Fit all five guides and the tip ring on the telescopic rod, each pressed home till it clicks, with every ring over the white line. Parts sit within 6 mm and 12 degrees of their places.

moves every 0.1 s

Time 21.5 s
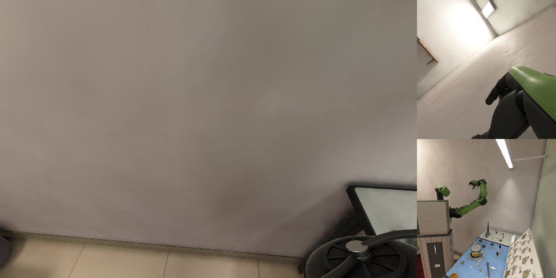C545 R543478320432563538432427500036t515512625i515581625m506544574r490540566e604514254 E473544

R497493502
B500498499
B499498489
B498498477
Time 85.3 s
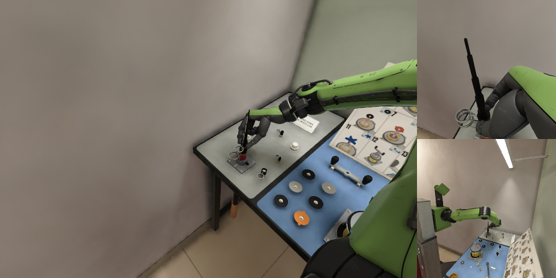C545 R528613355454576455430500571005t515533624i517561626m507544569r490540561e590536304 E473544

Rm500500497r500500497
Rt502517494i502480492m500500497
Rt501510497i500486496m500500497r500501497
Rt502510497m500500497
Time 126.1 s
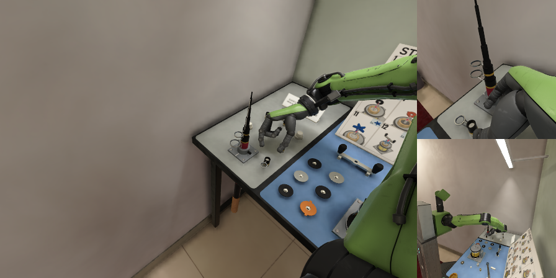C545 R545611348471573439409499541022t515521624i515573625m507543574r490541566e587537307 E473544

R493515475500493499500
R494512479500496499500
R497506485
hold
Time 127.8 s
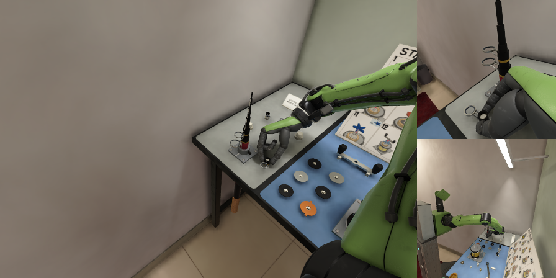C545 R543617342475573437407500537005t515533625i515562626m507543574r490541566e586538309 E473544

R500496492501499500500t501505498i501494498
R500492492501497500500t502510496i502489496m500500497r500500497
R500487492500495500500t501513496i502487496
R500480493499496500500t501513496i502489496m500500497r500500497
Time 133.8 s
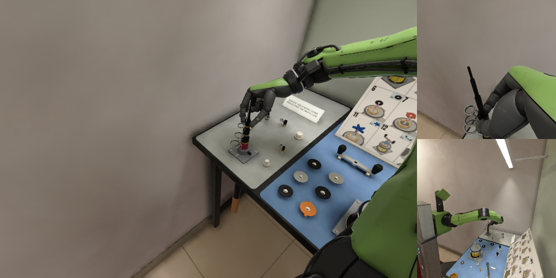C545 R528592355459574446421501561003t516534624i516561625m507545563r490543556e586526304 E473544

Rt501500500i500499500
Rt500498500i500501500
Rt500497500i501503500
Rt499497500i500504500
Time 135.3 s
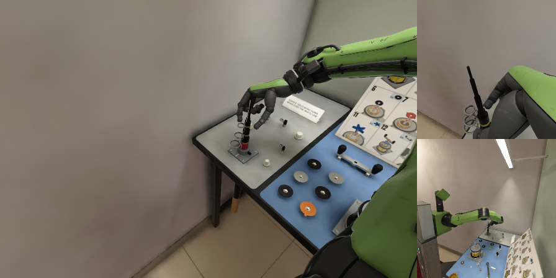C545 R528592355459574446421501561022t515521624i515572625m506543574r490540566e586526304 E473544

R499497495
R499494495
R499492495501499500500
R500493495
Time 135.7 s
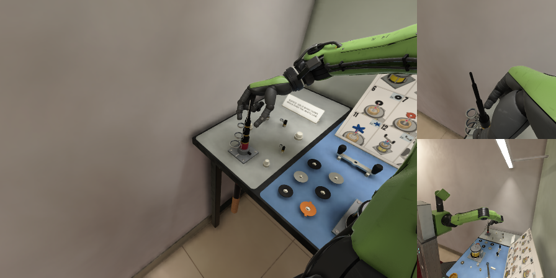C545 R528590355459574446421500561022t515521624i515572625m506543574r490540566e586525304 E473544

R500496495e505509499
R500499495500500500500e505512499
hold
hold
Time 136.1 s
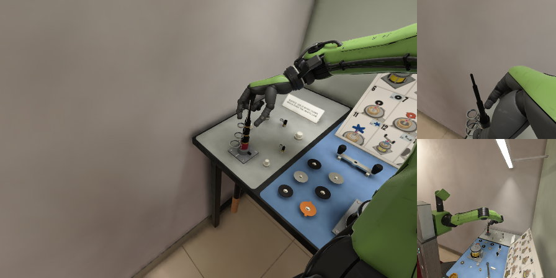C545 R528589355459574446420500560022t515521624i515572625m506543574r490540566e586525304 E473544

R500498496500500500500
hold
R500500495
hold
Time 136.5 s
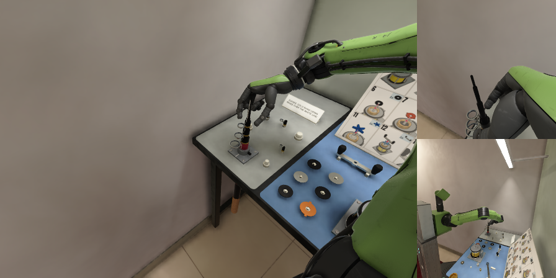C545 R528589355459574446420500560022t515521624i515572625m506543574r490540566e586525304 E473544

hold
R500500495
hold
R500500495
hold
Rt500505500i500496500
hold
Ri500496500
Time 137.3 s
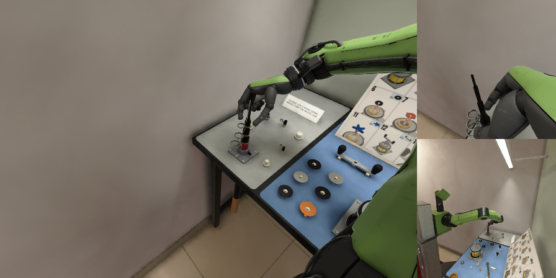C545 R528589355459574446420500560016t515525624i515569625m506543574r490540566e586525304 E473544

Rt500504500i500496500
Rt500504500i500496500
Rt500504500i500496500
Rt500504500i500496500
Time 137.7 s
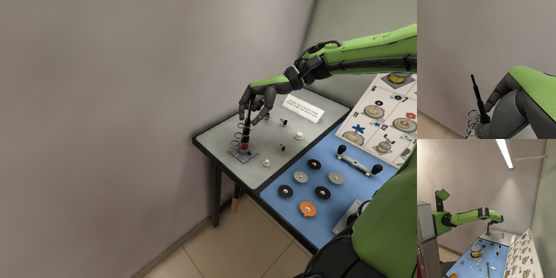C545 R528589355459574446420500560011t515529624i515566625m506543574r490540566e586525304 E473544

Rt500504500i500496500
Ri500496500
Rt500504500i501496500
Rt500504500i501496500
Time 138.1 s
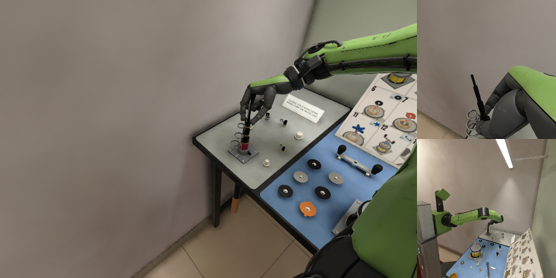C545 R528589355459574446420500560003t515534624i516560625m506543574r490540566e586525304 E473544

Rt499504500i500496500
Rt500501500i500499500
Rt500506498i501494498m500500499r500500499
Rm500500497r500500497
Rt500508498i501492498
Rt500509497i501491497m500500497r500500497
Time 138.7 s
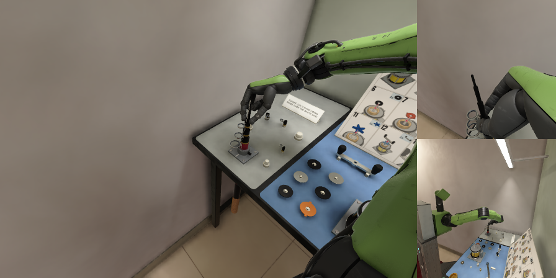C545 R528589355459574446420500560000t516536624i516558625m507544572r490540563e586525304 E473544

Rm500500497r500500497
Rm500500497
Rm500500497r500500497
hold
Rm500500497r500501497
hold
Rm500500497
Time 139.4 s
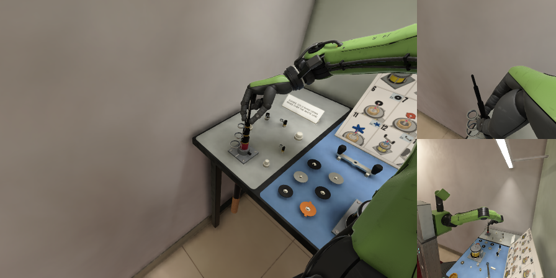C545 R528589355459574446420500560000t515536624i516558625m507544566r490541557e586525304 E473544

Rm500500497r500501499
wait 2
Rt501513496i502487496m500501500r500501500
Rt501515495i502485495m500501500
Ri503485494r500501499
Rt502517494i503483493
Rt502515495i503485494m500500499
hold
R501503496t502519493i503482492
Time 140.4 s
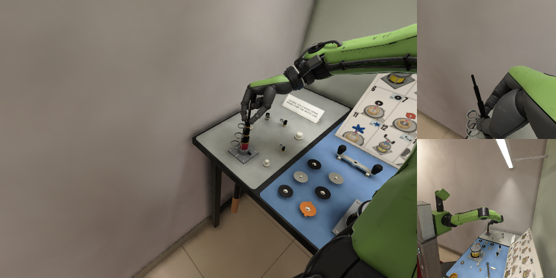C545 R528589355459574446420500560000t516537624i517557625m507545562r490543555e586525304 E473544

R501506496t501515495i501485494
R500508496501500499500t501517494i502483493
R500511496t501520492i503480491
R501514497t501523490i504477489
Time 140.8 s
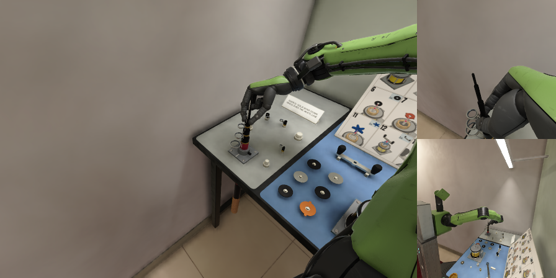C545 R528590356460575447420500560000t518537624i518557625m507545562r490543555e586526305 E473544

R500515497500500499500t501526488i503474487e507514501
Rt500528486i502471485e506511502
Rt500531484i504469483
R501511497
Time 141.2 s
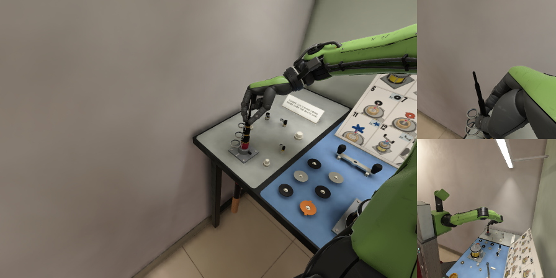C544 R528590356460575448420500560000t519538623i518554624m507545562r490543555e587526305 E473544

R501509497499500500500
R501506497t501531484
R501503497499501500500
R501500498
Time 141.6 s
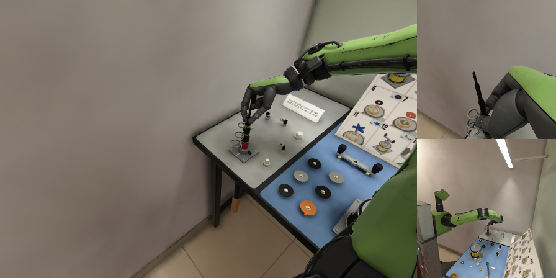C545 R528590355459574447420499560000t518538623i517555624m507545562r490543555e587526304 E473544

R501498498499500500500
hold
hold
hold
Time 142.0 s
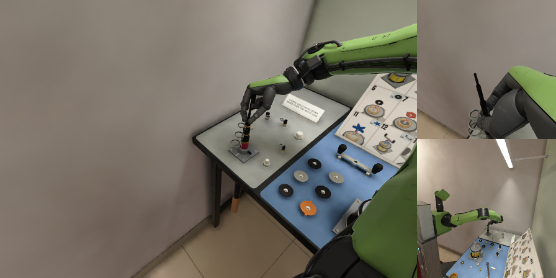C545 R527589355460574446420500560000t516539623i517555624m507545562r490543555e587525304 E473544

hold
Rt502516494i502484493
Rt500501500i500500501
Rt500499500i500501500
Rt500498499i500502499
Rt499498499i500503499
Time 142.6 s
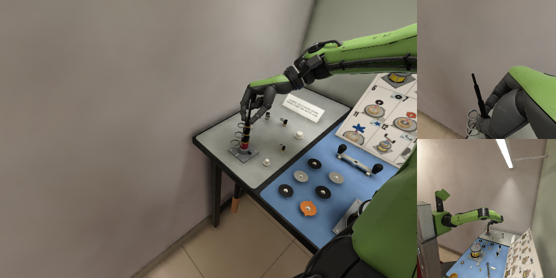C545 R528589355459574446420500560002t517535624i517559625m507545562r490543555e586525304 E473544

Rt499492500i500508500m500500502r500499502
Rt499489500i499511500m500500506r500499505
Rt499491501i499507501r500499506
Rt499496501i498503501m499500506r500499505
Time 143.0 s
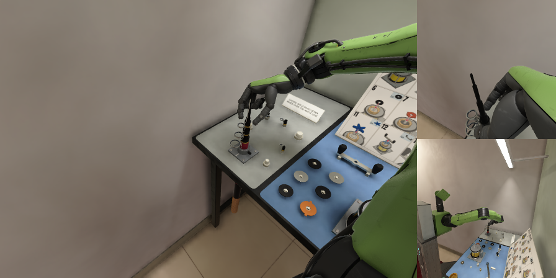C545 R528589355459574446420500560017t515525624i516569625m507544568r490542561e586525304 E473544

Rm499500506r500499505
Rm500499505r500498504
Rr500499503
Rm500500502
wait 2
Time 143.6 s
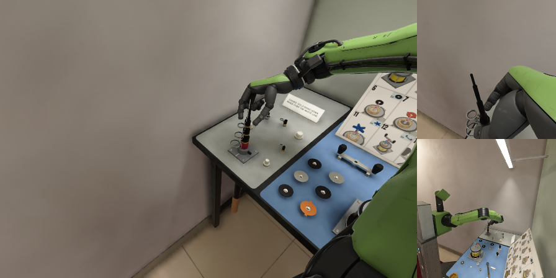C545 R528589355459574446420500560017t515525625i515569626m506544574r490540566e586525304 E473544

hold
Rt500493500i500507500
R500501496t500492500i500508500
R503500498500501500500
R506499502500503500500
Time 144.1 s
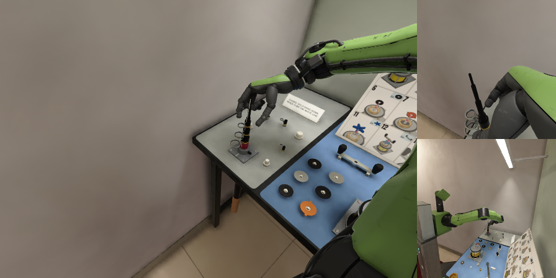C545 R528589356459574447421500561028t515518625i515577626m506544574r490540566e587525304 E473544

R509497506500505500500
R513498509500507500500
R520503515500510499500
R527508520500514499500
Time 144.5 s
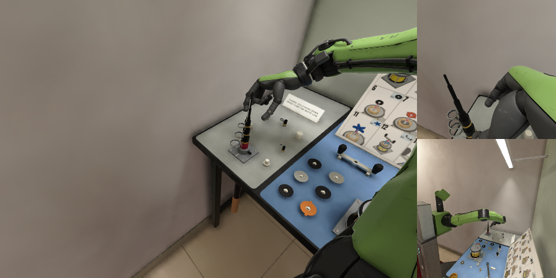C545 R535590364453574452429500570028t515517625i515577626m506544574r490540566e588527304 E473544

R531512522500517499500
R532513521500518498500
R530513520501519497500
R528512518502518497500
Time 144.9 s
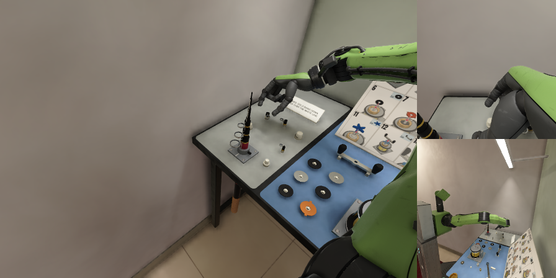C545 R548596377443575466450501586028t515517625i515577626m506544574r490540566e590533304 E473544

R527511516502518496500
R526510515502518496500
R524510514502518496500
R521511512502518496500
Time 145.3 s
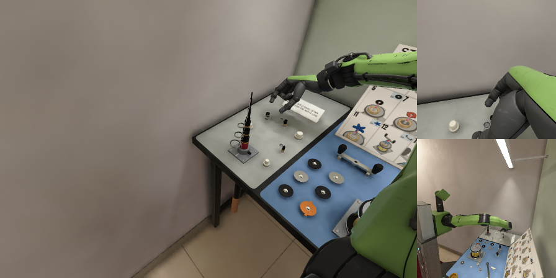C545 R559601389441579483474501596028t515517625i515577626m506544574r490540566e591536304 E473544

R514513509502517495500
R505516504502515495500
R497514498502512496500
R493510494501509498500
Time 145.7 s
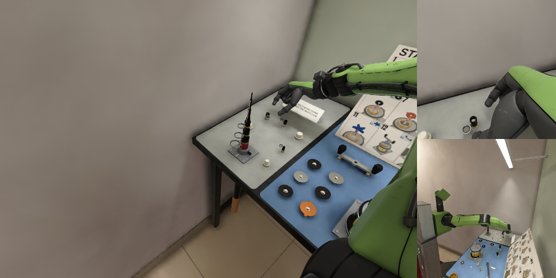C545 R561610395443582496493500600028t515517625i515577626m506544574r490540566e591538305 E473544

R494504490
hold
hold
R499494489
hold
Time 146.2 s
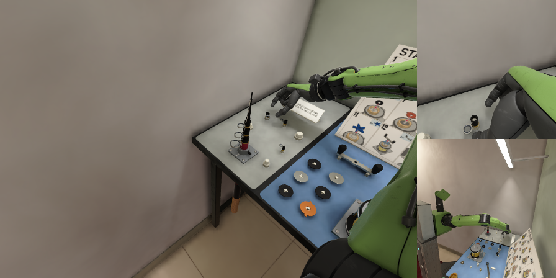C545 R560611395443582497495500600028t515517625i515577626m506544574r490540566e591538305 E473544

R498496491500503500500
R498499494500506500500
R497501496500509499500
R497503498500512499500
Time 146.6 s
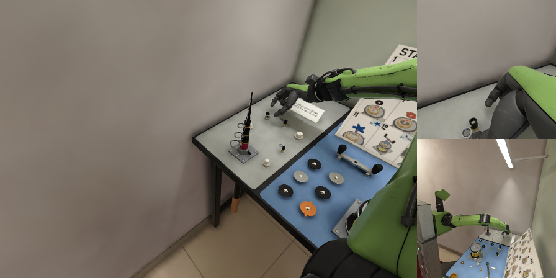C545 R560612397443582501503500600028t515517625i515577626m506544574r490540566e590538305 E473544

R497506495500511500500
R496507490500507500500
R492502487500503500500
R488498488
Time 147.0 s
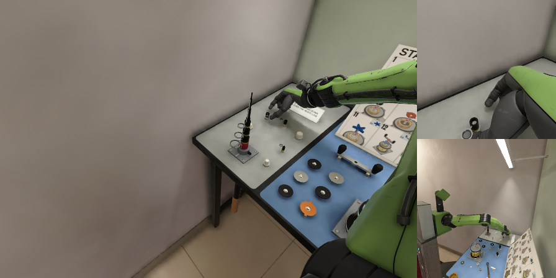C545 R558616398443582508514500599028t515517625i515577626m506544574r490540566e589538306 E473544

R486495491500502499500
R487495493500505499500
R490494496500507500500
R492495497500507500500
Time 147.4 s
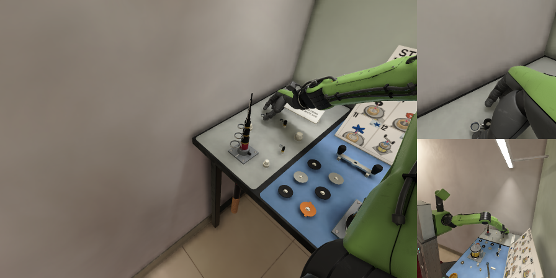C545 R553617398444582511520500598028t515517625i515577626m506544574r490540566e587535308 E473544

R495495499500507500500
R497495498500506500500
R499494496
hold
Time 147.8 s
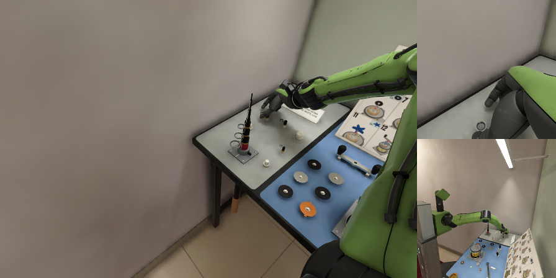C545 R551617401445582515527501596028t515517625i515577626m506544574r490540566e583534310 E473544

R501492491500497500500
R503491488500494500500
R508492484500490500500
R512494480500488500500
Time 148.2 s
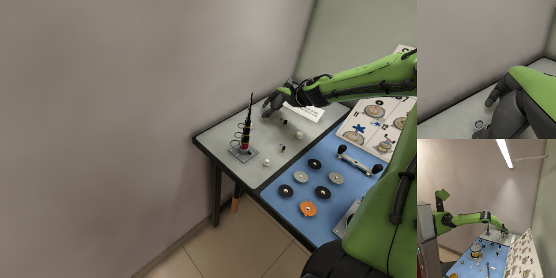C545 R553615399444582510519501598028t515517625i515577626m506544574r490540566e586535308 E473544

R512495481500489500500
R509496483500492500500
R504496487
hold
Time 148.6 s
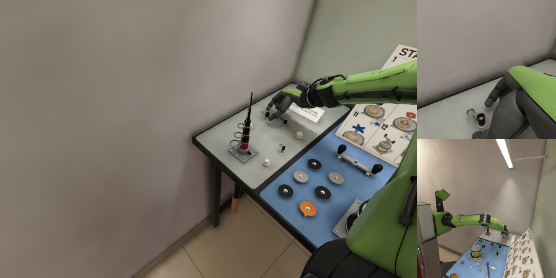C545 R556616396443582504507500600028t515517625i515577626m506544574r490540566e590538306 E473544

R500495490
hold
Rt500506500i500494500
R498497491500502499500i500493500
R497499491500503499500t500506500i500493500
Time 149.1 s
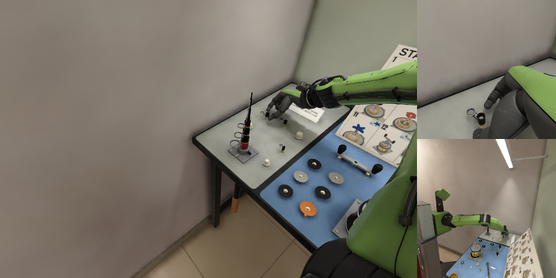C545 R556616396443582505509500600021t515522625i515572626m506544574r490540566e590538306 E473544

R496500491500504500500t500505500i500493500
R497499491500504500500t500505500i500493500
Rt500505500i500493500
Rt500505500i501492500
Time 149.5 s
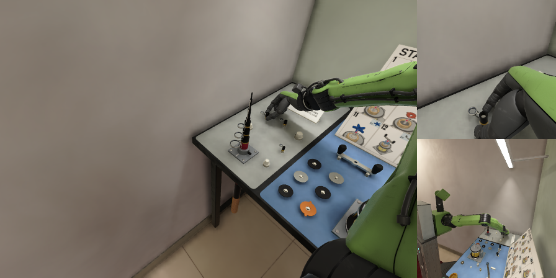C545 R555618396443582507513500599011t515528625i515564626m506544574r490540566e589538306 E473544

Rt500505500i501492500
Rt500505500i501492500
Rt500505499i500495499
Rt500506500i500498499
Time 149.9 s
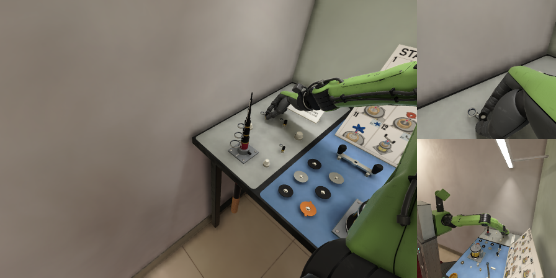C545 R555618396443582507513500599003t515533625i516558627m506544574r490540566e589538306 E473544

R499495490t500501500i501497499
Rt500504498i501490497m500500499
Rt501508497i503484496m500500497r500500497
Rt501512496i503482494
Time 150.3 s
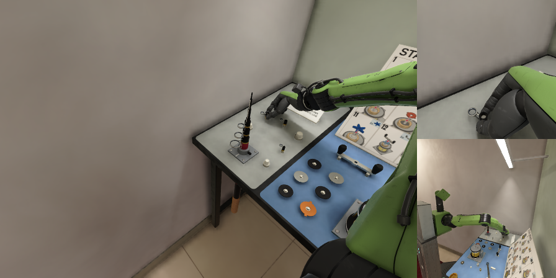C545 R555618396443582507513500599002t515534624i516558627m506544573r490540565e589538306 E473544

Rm500500497r500500497
Rm500500497r500500497
R499491490500497500500m500500497
R500486490500494500500m500500497r500500497
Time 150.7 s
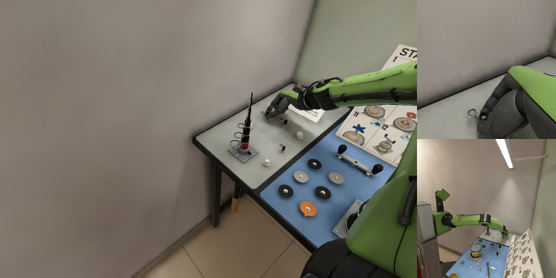C545 R555617396443582505510500599001t514535624i516557627m506544569r490540561e589538306 E473544

R500483490500493500500
R500482490500494499500t503511497m500500497r500501497
R499487490
R500492491500499500500m500500497r500501498
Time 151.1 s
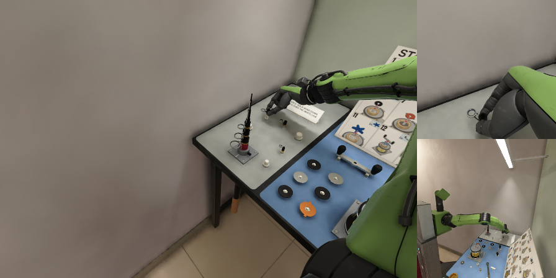C545 R555613396443582502503500600002t515533624i517556626m506544566r490541558e589537306 E473544

hold
Ri502486495m500501498r500501499
hold
R499491491
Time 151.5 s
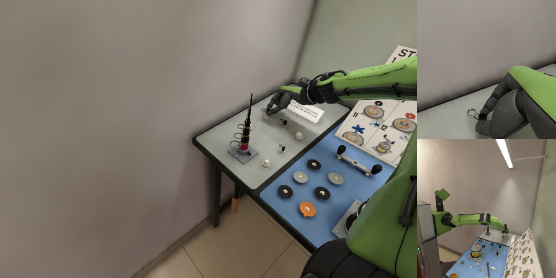C545 R555613396443582501503501600003t516533625i517556626m506545563r490542556e589537306 E473544

R499485491e507499496
R500478490e507491496
R500471489e507485496
R500467489e507484496
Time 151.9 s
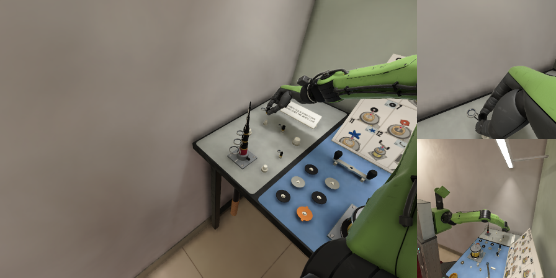C545 R555612396442582501503500600003t516533625i517556626m506545563r490542556e589538306 E473544

R500468490e506484496
R500470489e506484496
R499471489e507485496
R499471489e507485496
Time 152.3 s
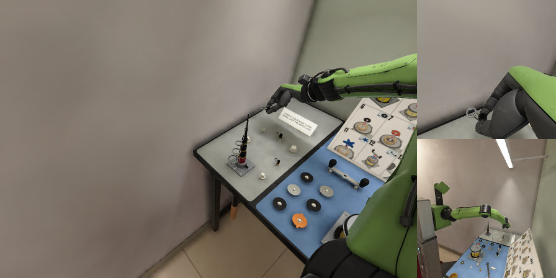C545 R555611396442581501502500600003t516533625i517556626m506545563r490542556e589537306 E473544

R499471488e507485496
R500472488e507486496
R500473488e507486496
R500477489e507487496
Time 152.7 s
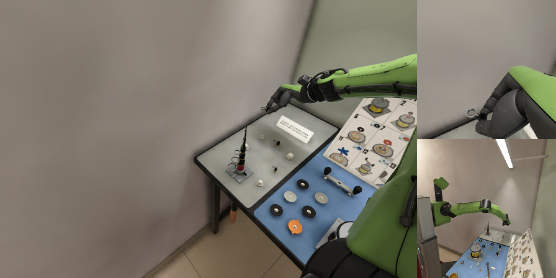C545 R555612396442582501503500600003t516533625i517556626m506545563r490542556e588537306 E473544

R500484489e507493496
hold
hold
hold
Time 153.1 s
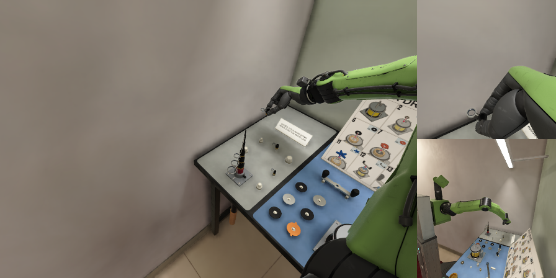C545 R555613396443582501503501600003t516533625i517556626m506545563r490542556e589536306 E473544

hold
hold
R497492487501497499500
R495490484501493499500t503513496r500501499
R492488479500489500500
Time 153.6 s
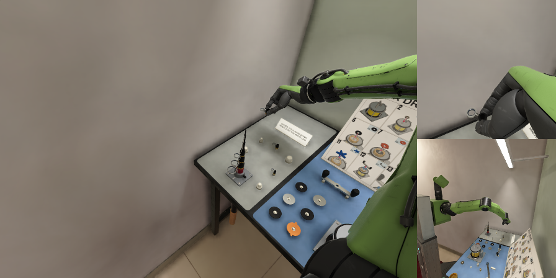C545 R554612395443582499498500600003t516533625i517556626m506545563r490543556e589536305 E473544

R489485476499485500500
R486483473499482499500
R485482472500481499500
R484482471500481500500
